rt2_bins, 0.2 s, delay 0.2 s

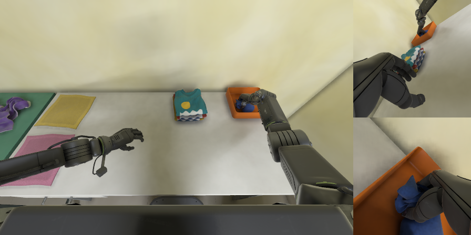R 664 -395 799, 4 0 -100, 100 7 4, 12, tips 11 22 105, 18 47 106, 3 47 106, -11 40 102, -24 42 92. L 353 164 919, 21 -27 -94, -60 72 -34, 36, tips 13 -15 104, 18 -63 105, 3 -64 105, -11 -64 102, -23 -65 92. Base. Head 0 54. Camera 126 1 1422, 58 0 -81, 0 -100 0

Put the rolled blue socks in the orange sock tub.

0 128 132 128 128 128 128 170 128 117 129 128 143 129 128 140 129 127 142 130 126 143 130 128 128 128 128 128 128 143 128 128 128 128 128 128 128 128 128 128 128 128 128 128 128 128 128 128 128 128
